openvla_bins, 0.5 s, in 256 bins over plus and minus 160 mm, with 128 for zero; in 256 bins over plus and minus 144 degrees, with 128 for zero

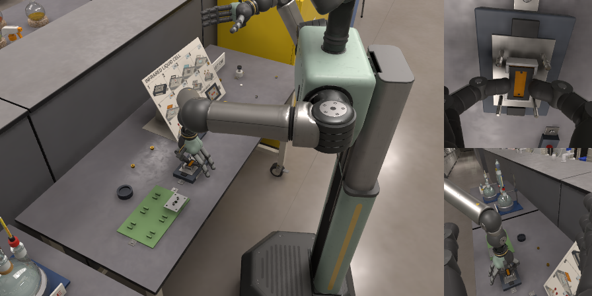R -11 -447 1455, -72 51 -46, -69 -45 57, 126, tips 0 -75 145, 23 74 147, 0 74 147, -23 74 147. L -120 63 1578, -1 74 67, -89 -31 33, 16, tips 0 19 129, 23 -85 141, 0 -14 130, -23 -85 142. Base. Camera 1146, 0 -74 -67

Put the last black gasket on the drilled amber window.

128 128 128 128 128 128 255 128 128 128 128 128 128 128 128 128 128 128 128 128 128 128 128 128 128 35 128 131 129 128 128 128 128 124 130 128 128 128 128 128 128
